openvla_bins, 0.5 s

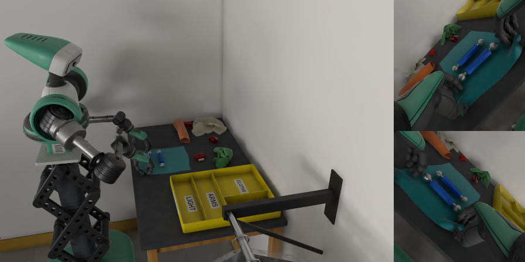R -270 203 1890, 2 88 48, 92 -20 34, 15, tips 16 36 122, 21 65 125, 4 67 124, -12 65 121, -28 68 109. L -306 110 2066, 2 88 47, -100 1 2, 33, tips 15 -23 125, 21 -71 125, 4 -70 125, -13 -70 122, -27 -73 110. Base. Camera 1069, -3 -88 -47

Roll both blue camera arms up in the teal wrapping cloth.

129 129 129 128 128 127 0 128 131 128 128 124 128 128 125 128 128 125 128 128 124 128 129 128 128 128 128 128 41 129 123 128 128 133 128 128 134 128 128 134 128 128 134 128 128 128 128
